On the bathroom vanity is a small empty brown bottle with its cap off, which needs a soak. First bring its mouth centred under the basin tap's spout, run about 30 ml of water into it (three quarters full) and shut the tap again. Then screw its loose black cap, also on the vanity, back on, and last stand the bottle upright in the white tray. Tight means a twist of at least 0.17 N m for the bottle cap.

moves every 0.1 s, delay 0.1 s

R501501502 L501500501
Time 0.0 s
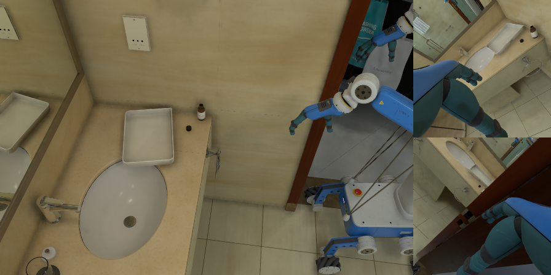C551 R657735527500600500400500502096t515488623i521606624m504606625e759680560 L583737444500600500600500499096t515512623i521394624m504394625e678699401

B500504497
B502514491
B503527482
B505540473
B507551466
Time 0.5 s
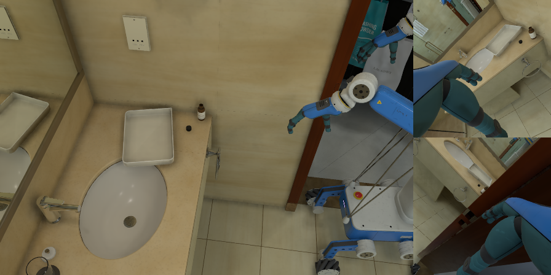C551 R658735524500600499400500505096t515488623i521606624m504606625e760680553 L581736443500600499600500495096t515512623i521394624m504394625e675699397

B508560461
B509563458
B508560459
B509558460
B507552464
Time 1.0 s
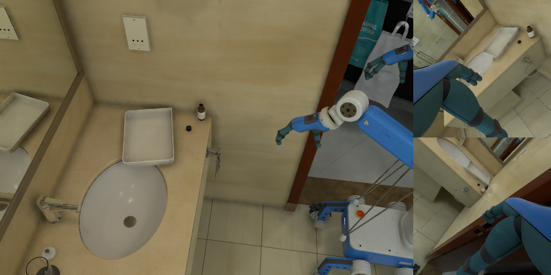C551 R658735499500600500402500520096t515488623i521606624m504606625e764681515 L571737430500600500598500480096t515512623i521394624m504394625e658699372

B506544470
B504532479
B502518488
B502507494
B506505494
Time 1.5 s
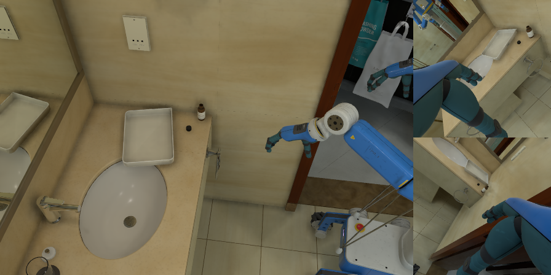C551 R656735484500600501404500528096t515488623i521606624m504606625e763681490 L563738423501600501596500472096t515512623i521394624m504394625e645699358

B514510487
B522517479
B529524472
B535529465
B542534459
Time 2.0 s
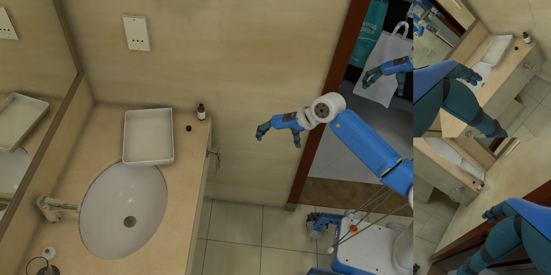C551 R651736488499600499406500534096t515488623i521606624m504606625e757681483 L554736433499600499594500466096t515512623i521394624m504394625e631699358

B548537454
B551539451
B554540447
B556541446
B556541446
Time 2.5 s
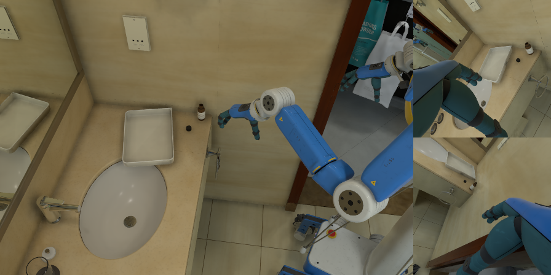C551 R629735482500600500414500551096t515488623i521606624m504606625e735681462 L524737446500600500586500450096t515512623i521394624m504394625e590699360

B556542445
B553540448
B551539451
B547536455
B541532460
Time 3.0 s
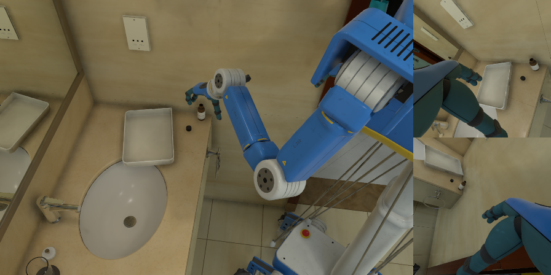C551 R607735485500600500425500566096t515488623i521606624m504606625e708681444 L497737469500600500575500434096t515512623i521394624m504394625e545699373

B534527466
B528522472
B521516479
B513510487
hold
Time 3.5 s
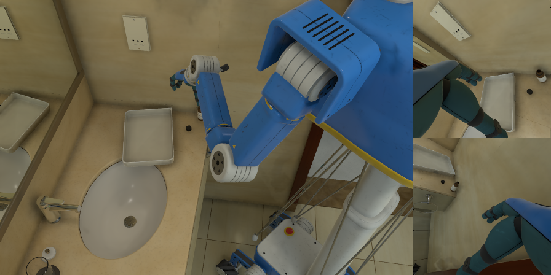C551 R595735489501600500433500574096t515488623i521606624m504606625e689680436 L484738485501600500568500426096t515512623i521394624m504394625e519699385

hold
hold
hold
hold
hold
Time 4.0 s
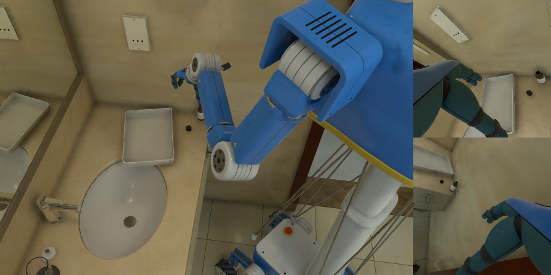C551 R596735489500600500433500574096t515488623i521606624m504606625e688681435 L485737485500600500567500426096t515512623i521394624m504394625e518699386

R499499500 L499500500
R500499499
Ri501500500m501500500
Ri502500500m502500500
hold
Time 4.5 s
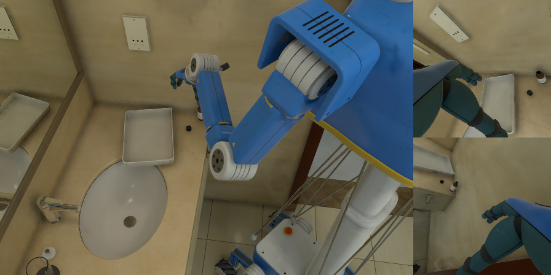C551 R596735489500600500433500574096t515488623i522605624m505606625e688681435 L484737485500600500567500426096t515512623i521394624m504394625e517699386

hold
hold
Ri501500500
hold
R500498499t500505501i501493501m500494500 L501498500501500500500t500495501i500505501m500506500
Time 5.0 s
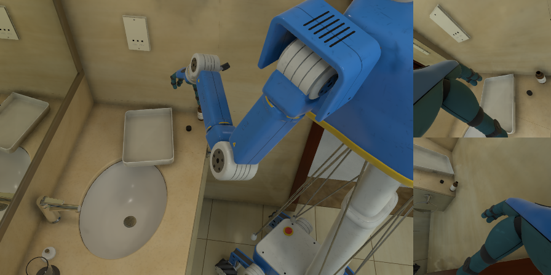C551 R596735489500600500433500574096t515488623i524605624m506606625e688681435 L485737485500600500567500426096t515512623i521394624m504394625e518699386

R497495501500498500500t500511501i500485501m500488500 L502495502507497497500t500489501i500512501m500512500
R493492503500496500500t500513501i500486501m500488500 L504493505514493493500t500488501i500514501m500512500
R488490505500494500500t500513500i500489500m500488500 L505492509519491490500t500487500i500511500m500512500
R484488506500493500500t500512500i500489500m500488500 L504492512522490489500t500488500i500511500m500512500
R480487508500492501500t500512500i500489500m501488500 L504493513524489488500t500496500i500502500m500502500
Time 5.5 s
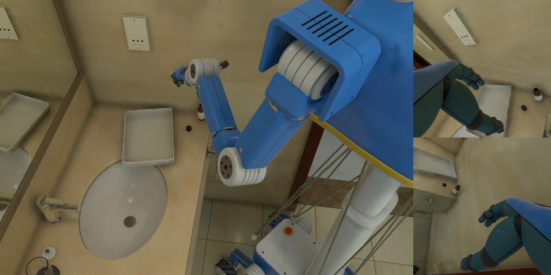C551 R592732490500600500428500570072t515503624i524589626m506591625e687683440 L486735489510597522575507434073t515497624i521410626m504409625e522701383

R479486508500492501500t500513500i500489500m501488500e483518522 L504494512525488487500t501482499i500512499m500507499
R478485508500491500500t500504500i500499500m500499500e478520518 L504494512525488487500t500495500i500502500m500502500
R477485508500491500500t501516498i499493499m500493498 L504494512525488487500t501480498i500512499m500508499e519504496
R478485508500492500500t500503500i500497500m500495500 L504494512524488488500t499505500i500498500m500502500e512501495
R479486508500492500500t500502500m500495500 L504495513524489488500e510501497
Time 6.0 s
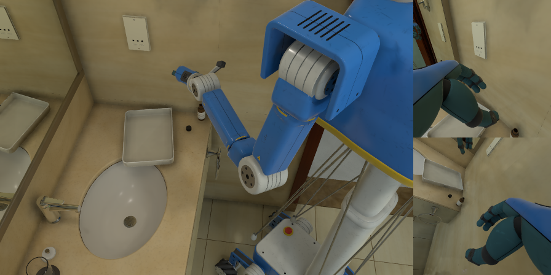C551 R580725495500600500418500557043t516520624i523577625m506579625e678693452 L489731498521574564589513457046t516480624i521422625m504417625e535705381

R480487507500492500500t500504500i500497500m500498500 L505495514524489488500e517503504
R482489507500493500500t500499500i501500500m500499500 L506495514524489488500e526504511
R485490506500494500500i500501500 L507495513523489488500
R488490505500495500500i500501500 L506496512521490489500
R490491503500496501500 L505496510517492491500
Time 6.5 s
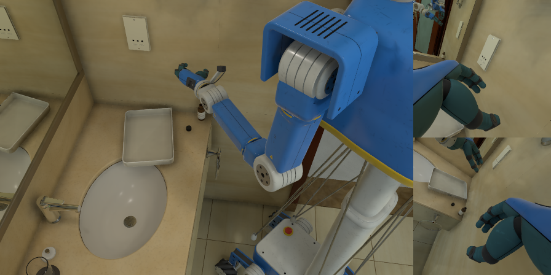C551 R570720499501600500411500546040t515520624i524575625m507575625e667699465 L491728506517535592598505480057t515489624i521417625m504417625e546706384

R492493502500496501500 L504497507513493493500
R495496501 L502497503508496496500
L501498500
hold
hold
